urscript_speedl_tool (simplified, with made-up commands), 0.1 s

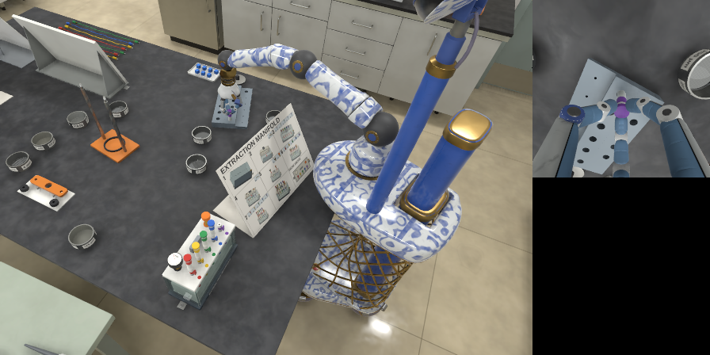R -123 1039 1212, -1 100 1, -100 -1 7, 14, tips 0 -14 146, 13 7 146, -14 8 146. Base. Camera 1924, 3 78 63, 100 -4 0

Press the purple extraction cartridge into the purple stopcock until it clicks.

speedl(in_tool([-0.006, 0.006, -0.068, 0.00, 0.00, 0.00]), a=5)
rq_move(255)
set_thumb([0.000, 0.000, 0.000])
set_index([0.000, 0.000, 0.000])
set_middle([0.000, 0.000, 0.000])
set_base([0.000, 0.000, 0.00])
